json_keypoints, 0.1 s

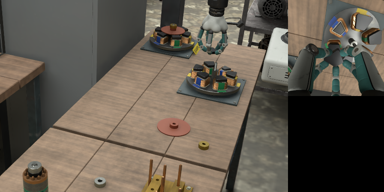R 389 -189 1001, -1 -2 -100, 66 75 -2, 36, tips 0 -28 145, 26 -7 145, 15 20 144, -15 20 144, -26 -8 145. Base. Camera 129 1565 1707, 26 -84 -47, -94 -32 6
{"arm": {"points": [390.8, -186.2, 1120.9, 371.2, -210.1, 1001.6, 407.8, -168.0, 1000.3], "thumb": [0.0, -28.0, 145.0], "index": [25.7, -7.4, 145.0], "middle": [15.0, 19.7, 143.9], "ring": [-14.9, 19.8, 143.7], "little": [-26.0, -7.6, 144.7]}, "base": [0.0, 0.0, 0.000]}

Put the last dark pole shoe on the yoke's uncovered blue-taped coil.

{"arm": {"points": [348.9, -187.1, 1099.9, 336.1, -206.7, 980.5, 358.9, -173.0, 979.4], "thumb": [0.0, -17.8, 141.0], "index": [10.9, -7.3, 138.2], "middle": [9.1, 12.5, 139.7], "ring": [-8.4, 12.1, 138.9], "little": [-12.0, -7.3, 138.7]}}
